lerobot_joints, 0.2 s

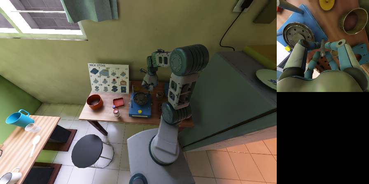R joints 32 -39 7 123 0 50 103, 509 -45 157, 0 0 -100, -9 -100 0, 25, tips 0 -22 157, 22 0 157, 0 22 157, -22 0 157. Torso joints 485. Base. Head -11 52. Camera 14 149 773, 60 -12 -79, -19 -98 0
{"j1.pos": 31.6, "j2.pos": -39.2, "j3.pos": 7.2, "j4.pos": 123.0, "j5.pos": -0.2, "j6.pos": 49.8, "j7.pos": 102.9, "grip.pos": 16, "thumb_x.pos": 0.0, "thumb_y.pos": -22.4, "thumb_z.pos": 156.7, "index_x.pos": 21.8, "index_y.pos": 0.0, "index_z.pos": 156.8, "middle_x.pos": 0.0, "middle_y.pos": 21.9, "middle_z.pos": 156.9, "ring_x.pos": -22.1, "ring_y.pos": 0.0, "ring_z.pos": 157.0, "t1.pos": 485.2, "forward.pos": 0.0, "left.pos": 0.0, "turn_left.pos": 0.0, "pan.pos": -11.0, "tilt.pos": 52.3}

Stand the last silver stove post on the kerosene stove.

{"j1.pos": 31.7, "j2.pos": -38.9, "j3.pos": 2.9, "j4.pos": 120.4, "j5.pos": -0.2, "j6.pos": 56.8, "j7.pos": 100.0, "grip.pos": 17, "thumb_x.pos": 0.0, "thumb_y.pos": -23.0, "thumb_z.pos": 157.5, "index_x.pos": 22.8, "index_y.pos": 0.0, "index_z.pos": 157.7, "middle_x.pos": 0.0, "middle_y.pos": 22.2, "middle_z.pos": 156.9, "ring_x.pos": -22.2, "ring_y.pos": 0.0, "ring_z.pos": 157.0, "t1.pos": 485.2, "forward.pos": 0.0, "left.pos": 0.0, "turn_left.pos": 0.0, "pan.pos": -10.9, "tilt.pos": 52.2}
